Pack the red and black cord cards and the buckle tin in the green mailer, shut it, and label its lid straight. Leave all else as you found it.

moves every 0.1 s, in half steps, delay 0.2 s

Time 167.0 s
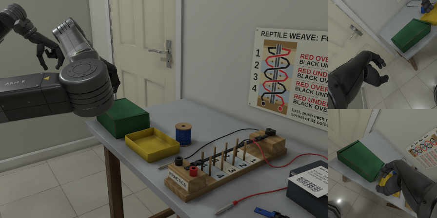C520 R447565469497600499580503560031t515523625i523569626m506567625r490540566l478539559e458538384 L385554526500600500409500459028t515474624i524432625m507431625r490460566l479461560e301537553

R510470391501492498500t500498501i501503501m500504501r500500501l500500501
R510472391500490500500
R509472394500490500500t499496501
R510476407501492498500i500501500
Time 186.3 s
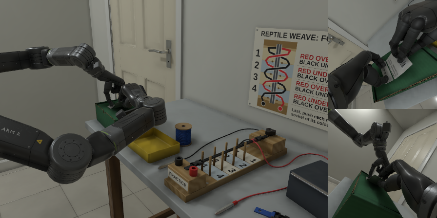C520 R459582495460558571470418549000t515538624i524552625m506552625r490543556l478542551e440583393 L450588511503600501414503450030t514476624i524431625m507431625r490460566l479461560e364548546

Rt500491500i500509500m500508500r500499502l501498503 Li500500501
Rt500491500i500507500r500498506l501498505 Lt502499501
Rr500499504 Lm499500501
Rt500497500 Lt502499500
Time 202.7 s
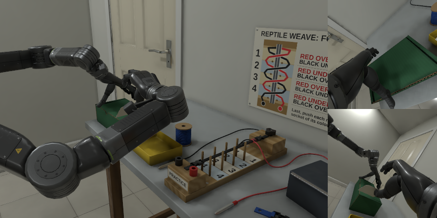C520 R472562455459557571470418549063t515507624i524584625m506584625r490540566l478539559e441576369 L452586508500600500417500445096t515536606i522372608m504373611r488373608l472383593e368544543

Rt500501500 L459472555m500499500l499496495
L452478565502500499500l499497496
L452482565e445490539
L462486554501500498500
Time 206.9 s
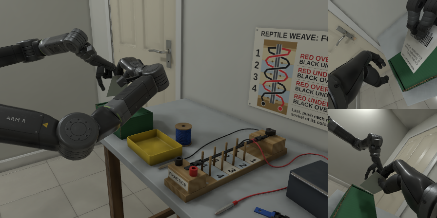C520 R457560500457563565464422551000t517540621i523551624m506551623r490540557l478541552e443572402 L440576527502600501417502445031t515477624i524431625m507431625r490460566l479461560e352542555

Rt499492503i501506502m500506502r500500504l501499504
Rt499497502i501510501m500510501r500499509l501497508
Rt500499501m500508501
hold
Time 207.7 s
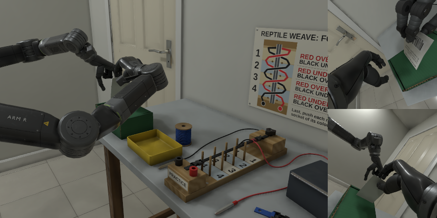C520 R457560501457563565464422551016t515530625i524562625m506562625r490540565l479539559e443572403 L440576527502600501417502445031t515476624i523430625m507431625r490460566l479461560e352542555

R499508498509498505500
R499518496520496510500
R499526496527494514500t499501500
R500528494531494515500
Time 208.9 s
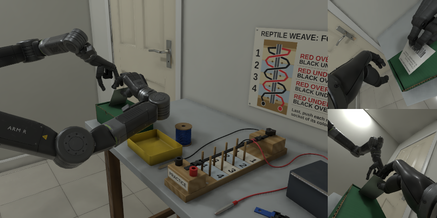C520 R458571499448542574471409531015t514531625i524562625m506562625r490540566l479539560e437583406 L441576526502600501417502445031t515476624i523430625m507431625r490460566l479461560e353542554

R503532490485500487500 L535522443500498500500
R500530494486500490500 L531522449
R499518498491500493500 L524522461
Rt500500499 L515520475e522504481
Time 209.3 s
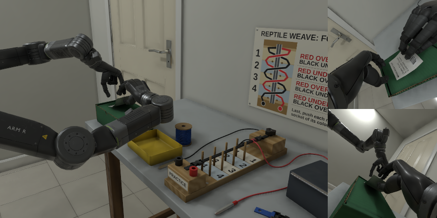C520 R460578496451552570466415539016t515531625i524562625m506562625r490540566l479539560e438582404 L447581516502600501417502444031t515476624i523430625m507431625r490460566l479461560e362544548

Re504492499 L508520486
L503520490500500500500
L494520490499500504500
L490520493496500505500
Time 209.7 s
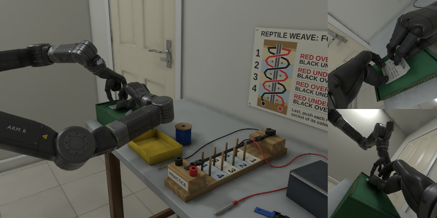C520 R461581496452556568464417543015t515531624i524562625m506562625r490540566l479539560e439582404 L451585510502600501418502443031t515476624i523430625m507431625r490460566l479461560e367545544

L486520492495500509500
Rt500500501 L484526491495500511500i500502500
Rt500500501 Li500505500
L489526495i500507500
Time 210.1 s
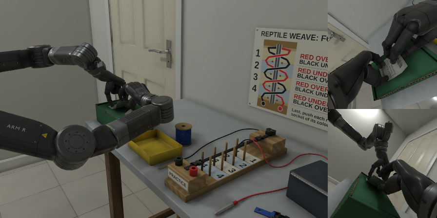C520 R460581495452556568463417542016t515531624i524562625m506562625r490540566l479539560e439581403 L451587509500600500418500443032t515476624i524427625m507431625r490460566l479461560e367546544

Li500509500
Li500510499
hold
Lt500496499i499505499m500502499l500500499
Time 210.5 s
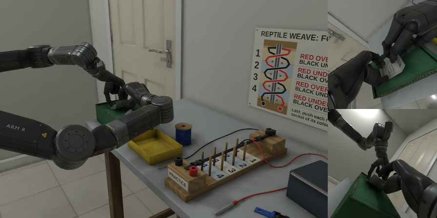C520 R460581495452556568464417542016t515531625i524562625m506562625r490540566l479539560e439581404 L450587509500600499418499443033t515476624i524426626m507431625r490460566l479461560e367546544

Lt500492498i499506499m500504499r500500497l500500498
Lt501488498i499507499m500506499l501500497
Lt501489498i499509499m499505499r500500497
Lr500500497l501499497
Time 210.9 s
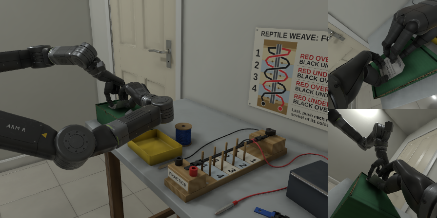C520 R460581496452556568464417542016t515531625i524562625m506562625r490540566l479539560e439581404 L450588509500600499418499443028t515472623i524426625m507432624r490460566l479461559e367546544

Lt499511502i500506500m500494501r500500502l500500502
Li500507501r500500502l500500502
Lr500499503l500501502
R501500496 L493526496i500509500r500500502l500500502
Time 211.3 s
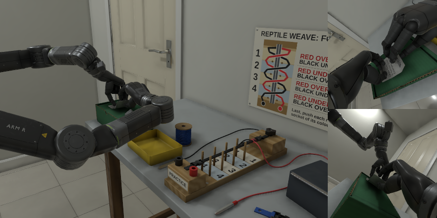C520 R460581495452556568464417542016t515531625i524562625m506562625r490540566l479539560e439581404 L450588509500600499418499443019t516465622i524426625m506436624r490460562l479461556e367546544

R507504491t500500499 L496528499
R509506490 L496528499i499510498
R507502490 Li499509499
R508498488t499500500
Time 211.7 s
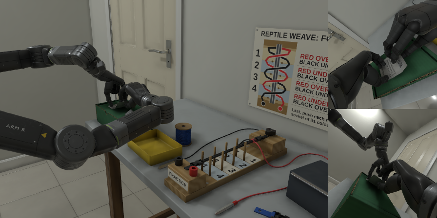C520 R461581495452556568464417543015t515531624i524562625m506562625r490540566l479539560e439581403 L450587509500600499418500443031t515476624i524428626m506430625r490460566l479461560e367546544

R506498487 Li499508499
hold
R501498496 L491526495
hold
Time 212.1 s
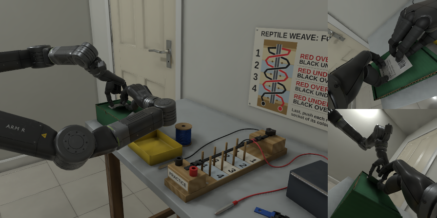C520 R463582492452556568464417542016t515531624i524562625m506562625r490540566l479539560e439581403 L451587509500600499418499443031t515476624i524430626m506430625r490460566l479461560e367546543

Li499508499
hold
R499498498 Li499508499
R504498493
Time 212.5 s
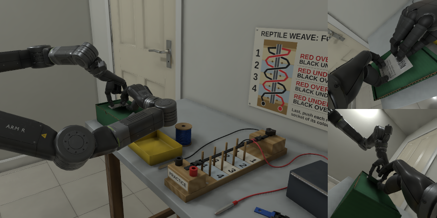C520 R463582492452556568464417542016t515531624i524562625m506562625r490540566l479539560e439581402 L451587509500600499418499443030t515476624i524430625m506430625r490460566l479461560e367546543

R509496484
R512496480 Li499509499
R512496479
R512496480
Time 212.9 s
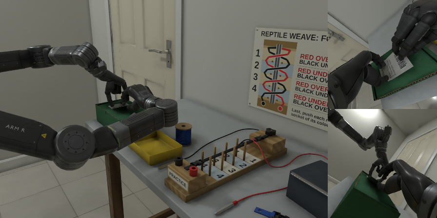C520 R464582491452556568464417543016t515531624i524562625m506562625r490540566l479539560e440581402 L451587509500600499418499443030t515476624i524430625m506430625r490460566l479461560e367546543

R511494482
Li500509499
hold
hold
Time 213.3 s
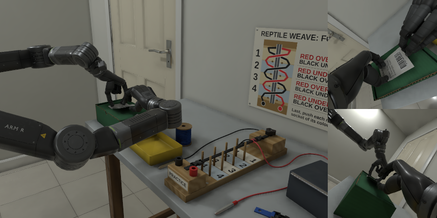C520 R467581486452556568464417542016t515531624i524562625m506562625r490540566l479539560e440580400 L451587509500600499418499443030t515476624i523430626m506430625r490460566l479461560e367546543

hold
hold
hold
Li499508498
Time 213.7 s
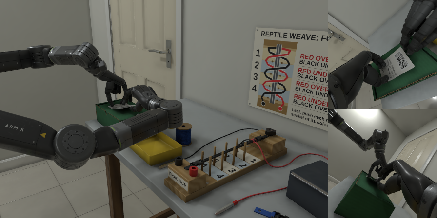C520 R467581486452556568464417542016t515531624i524562625m506562625r490540566l479539560e440579400 L451587509500600499418499443030t515476624i524431626m506430625r490460566l479461560e367546543

R498500499
hold
Lm500500501
Li499502500
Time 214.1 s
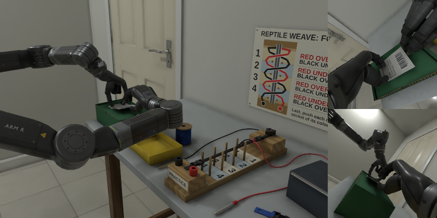C520 R467581486452556568464417542016t515531624i524562625m506562625r490540566l479539560e440580400 L451588509499600499418499443029t515476624i524433625m506430625r490460566l479461560e367546543

hold
Li499501501m500501502
R505498491 L494518498499500502500i499500501
R515494475t500499500i500501500m500502500 L501508502503500497500i500499501
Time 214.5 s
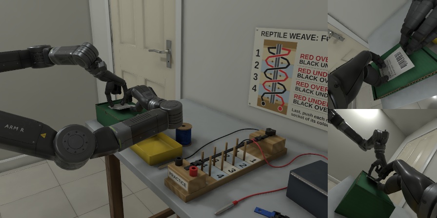C520 R467581486452556568464417542016t515531624i524562625m506562625r490540566l479539560e440580400 L451588509499600499418499443028t515476624i523435624m506430624r490460566l479461560e368546543

R525484457t500494500i500507500m500507500 L503502503504500495500i500497500
R527472443t500488500i500512500m500512500 L501496502i500495501m501499502
R522458431t500484500i500516500m500516500 L500488500i500495501
R520444421t500484500i500516500m500516500e512474449 L498480499i501497500m501497501
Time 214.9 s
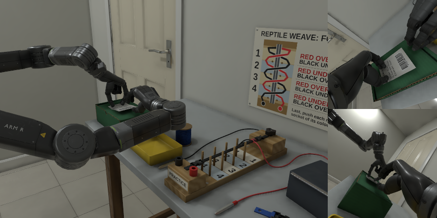C520 R471580480452556568464417543023t515528624i524566625m507566625r490540566l479539560e442578397 L452588509502600501418503443027t515476624i523435625m506433625r490460566l479461560e367546543

R517438418 L503476490
R517436418 L512474479m500500499
R513450431 L523480463m499500499
R510462449 L532486453
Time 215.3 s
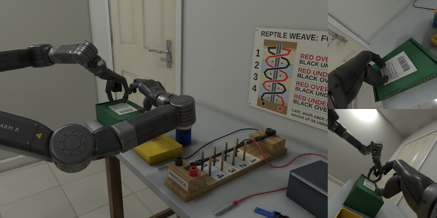C520 R475570466453556568464417543056t515511624i524583625m507583625r490540566l479539560e444574389 L452585509502600501418502443030t515476624i524431625m507430626r490460566l479461560e368545543

R504476470 L534494447
R499488487 L533500449e536494454
L523510463
L512516480
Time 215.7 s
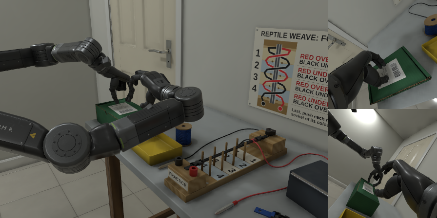C520 R478562455453556568464417542059t515510624i524584625m507584625r490540566l479539560e444571383 L458582500501600501418502443030t515476624i524431625m506431625r490460566l479461560e375543535

L502520494
L498520499
L496520501
L498520501
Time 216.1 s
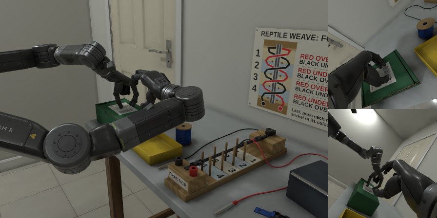C520 R478562455452556568464417542059t515510624i524584625m507584625r490540566l479539560e445571383 L462585495501600501418502443030t515476624i524431625m506431625r490460566l479461560e379544530

L498512501
hold
L498498499
L498486501
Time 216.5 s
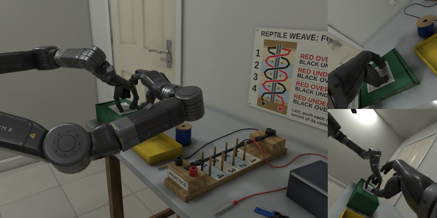C520 R478562455452556568464417542059t515510624i524584625m507584625r490540566l479539560e445571383 L462588495502600501418503443030t515476624i524431625m506431625r490460566l479461560e378546530

L484482518i500499501
L464482546
L461494549e464498546
L477508531i500501500
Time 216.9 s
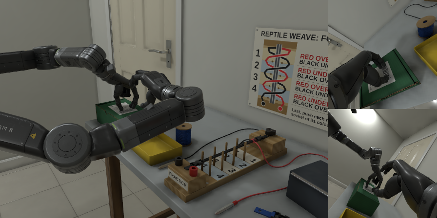C520 R478562455452556568464417542059t515510624i524584625m507584625r490540566l479539560e445571383 L461586497502600501418502443031t515476624i524430626m506431625r490460566l479461560e376545534

L494516507
L498520499
L499512498
L496506499
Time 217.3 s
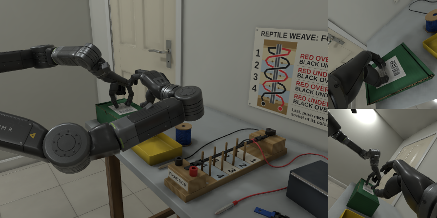C520 R478562455452556568464417542059t515510624i524584625m507584625r490540566l479539560e445571383 L457587502502600501418502443030t515476624i524431626m506431625r490460566l479461560e373546537

L496498499i500499500
L498488499499502502500
L484482518
L466482546
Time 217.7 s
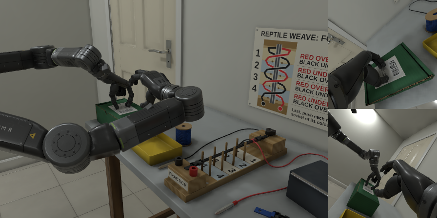C520 R478562455452556568464417542059t515510624i524584625m507584625r490540566l479539560e445571383 L457587502502600501418503443030t515476624i524431626m506430625r490460566l479461560e373546537

L463494550
L477508529
L492518506
L498520499e500504500
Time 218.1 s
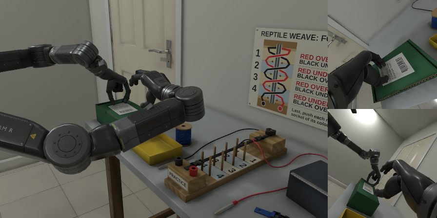C520 R478562455452556568464417542059t515510624i524584625m507584625r490540566l479539560e445571383 L452585509502600501418502443031t515476624i524430626m506430625r490460566l479461560e368546543

hold
L496506499
L498492499
L498474499t500501500i500499500m501499500
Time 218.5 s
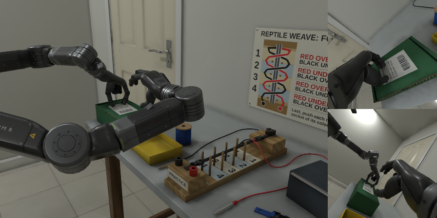C520 R478562455452556568464417542059t515510624i524584625m507584625r490540566l479539560e445571383 L452588510503600502418503443030t515476624i523431625m506431625r490460566l479461560e367546544

L491450502t500507500i500493500m501493500
L478434504t500512500i500488500m500488500
L455432512t500513500i500487500m500487500
L434434521
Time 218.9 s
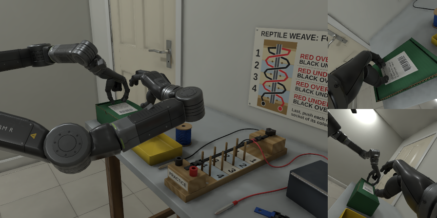C520 R478562455452556568464417542059t515510624i524584625m507584625r490540566l479539560e445571383 L451582510502600501418502443038t515479624i524427625m507426625r490460566l479461560e366542544

L420436525m500496500e445468539
L416436524
L428446519
L444460515
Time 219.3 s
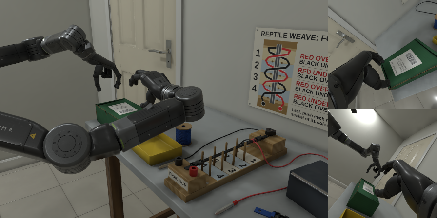C520 R478562455452556568464417542059t515510624i524584625m507584625r490540566l479539560e445571383 L440570513502600501418503443059t515490624i524416625m507416625r490460566l479461560e359538550

L468476510
L484488504
L496496501
hold
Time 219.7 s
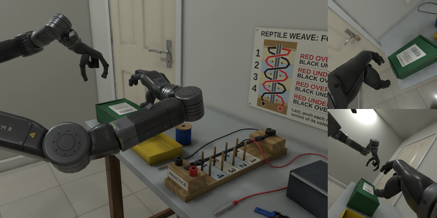C520 R478562455452556568464417542059t515510624i524584625m507584625r490540566l479539560e445571383 L429562516502600501418503443060t515490624i524416625m507416625r490460566l479461560e351534554

hold
hold
hold
hold
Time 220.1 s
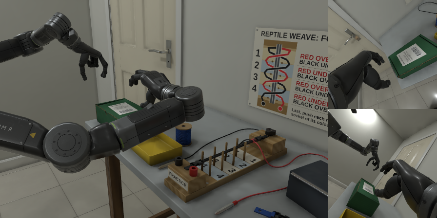C520 R478562455452556568464417542059t515510624i524584625m507584625r490540566l479539560e445571383 L429562516502600501418502443060t515490624i524416625m507416625r490460566l479461560e351534554

hold
hold
hold
hold
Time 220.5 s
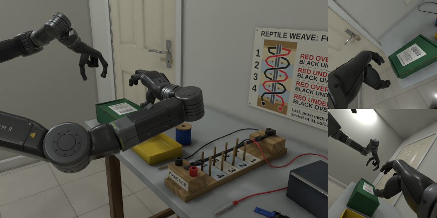C520 R478562455452556568464417542059t515510624i524584625m507584625r490540566l479539560e445571383 L429562516502600501418502443060t515490624i524416625m507416625r490460566l479461560e351534554

hold
